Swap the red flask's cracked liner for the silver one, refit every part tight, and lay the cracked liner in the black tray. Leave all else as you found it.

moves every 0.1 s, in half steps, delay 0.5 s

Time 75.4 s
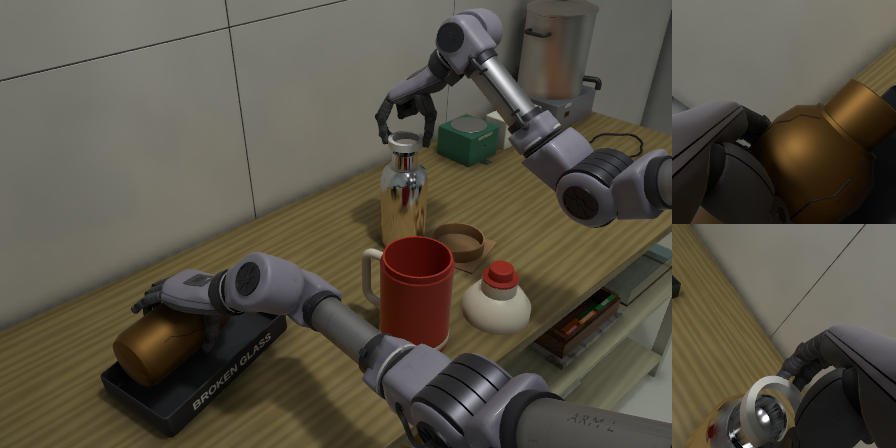C534 R528618497499600499408499538057t514511624i524583626m505582625r488542556l472540551e591609433 L435658418459591505576537446086t514504625i525403625m505403626r485402622l460397602e529619344

Li503522502m499514500r497507500
Li503522502m499514500r497507501
Li503523501m499514499r497508501
Li503523501m499514499r497508501
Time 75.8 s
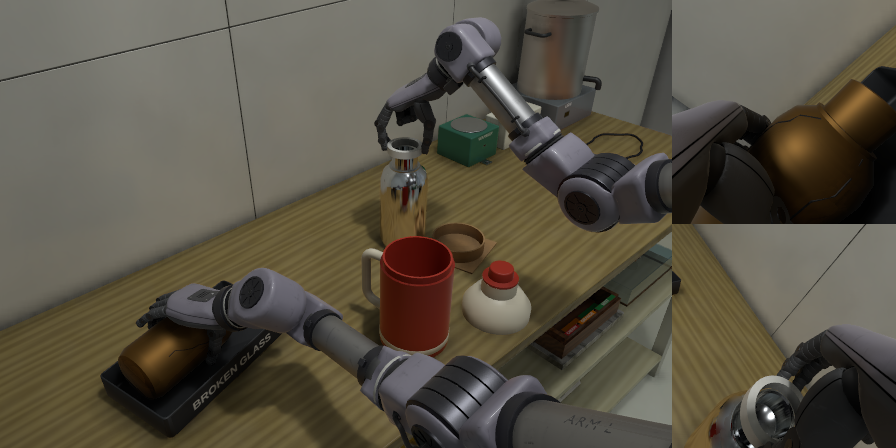C534 R527620497499600499408499538057t514511624i524583626m505582625r488542556l472540551e591610432 L435663418459591505576537446086t514504625i525403625m505403626r485402623l460397602e528619344

Rt506546486 L500500500i503523501m499514499r497507501
L500502500i503522501m499514500r497507501
Li503522501m499514500r497507501
Li503522502m499514500r497507501
Li503523502m498514500r497507501
Li503523501m498515499r497507501
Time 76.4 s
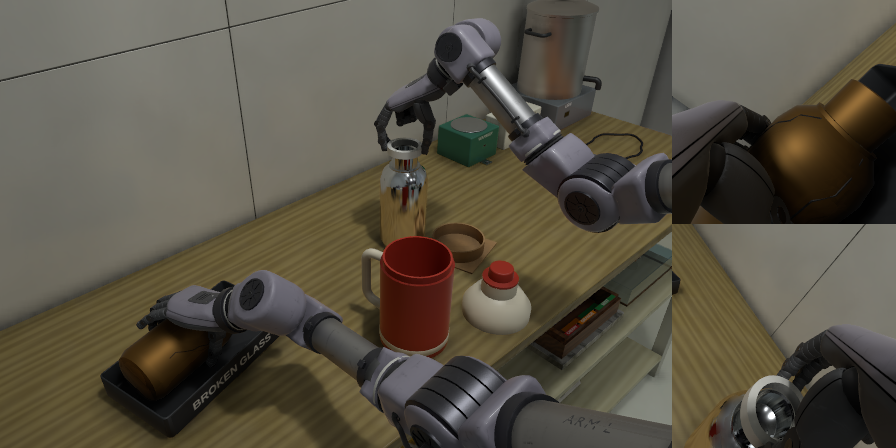C534 R527620497499600499408499538057t514511624i524583626m505582625r488542556l472540551e591610432 L435664418459591505576537446086t515504625i525403625m505403626r485403622l460397602e527619344

Li503523501m498515499r497507501
Li503523501m498515499r497507501
L501500498i503523502m498514500r497507501
Li503523502m498514500r497507501
Li503523501m498514500r497507501
Li503523501m498515499r497507501
Li503523501m498515499r497507501
L501502498t502469502i503520502m499512500r498506500
R501514498 Lt500487502i502508501m499505500r499502500
R501520496 Lt500500499i500500501m500499500r500499500
R504526495 Li500499500l500499499
R504532495 L501502498t500499500m500499500r500499500
R504534495501500498500 Lt500499500i500501500m500499500r500499500l500498499
